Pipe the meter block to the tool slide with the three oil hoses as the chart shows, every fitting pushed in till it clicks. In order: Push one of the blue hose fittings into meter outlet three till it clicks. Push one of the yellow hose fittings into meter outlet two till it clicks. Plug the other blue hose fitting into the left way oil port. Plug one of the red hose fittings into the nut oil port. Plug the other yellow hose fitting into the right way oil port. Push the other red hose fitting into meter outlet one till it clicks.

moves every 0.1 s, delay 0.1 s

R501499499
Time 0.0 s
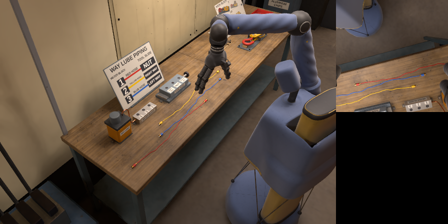C543 R551714536500600500416500446152t500408677i515590678m485590678e657666586

R501498499
R501496499e500497500
R501492500e500493500
R501489499e500489500
R501486499e500486500
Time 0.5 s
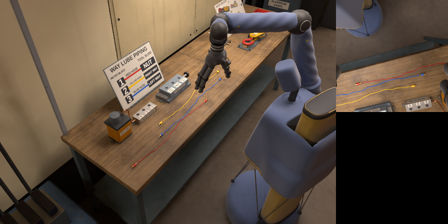C543 R551711536500600500416500446152t500408677i515590678m485590678e657663587

R501483499e500483500
R501479499e499481501
R501476499e498480502
R501474499e498480504
R501475499e498480504
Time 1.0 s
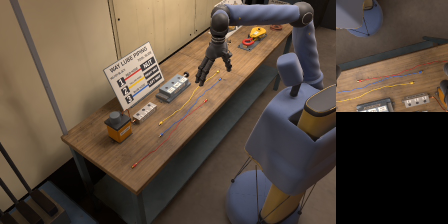C543 R551700536500600500416500446152t500408677i515590678m485590678e657653588

R501478499e499480501
R501478499e500480500
R502480499e500480500
R502480499e500480500
R501479499e499480500
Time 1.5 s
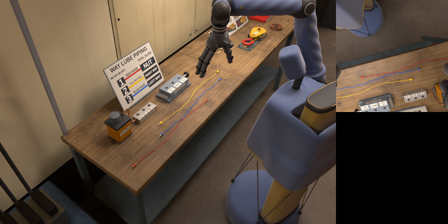C543 R551688536500600500416500446152t500408677i515590678m485590678e657642588

R501478499e499480501
R501479499e499480500
R501478499e499480500
R501479499e500479500
R501480499e500479499
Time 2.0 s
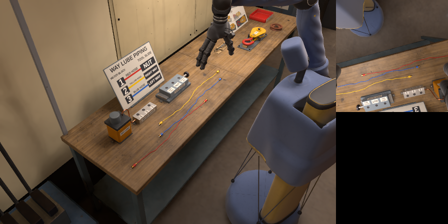C543 R551677536500600500416500446152t500408677i515590678m485590678e657631588

R501478499e499479500
R501478498e500479500
R501479499e500479500
R501478499e499480501
R501477499e499480501
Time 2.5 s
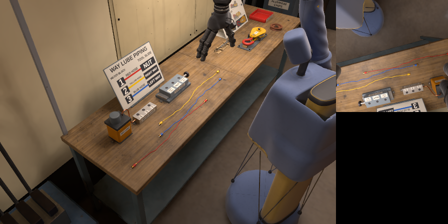C543 R551666536500600500416500446152t500408677i515590678m485590678e657619588

R501479499e500480500
R502480499e500480500
R502479499e500480500
R501479499e500480500
R501478499e499480501
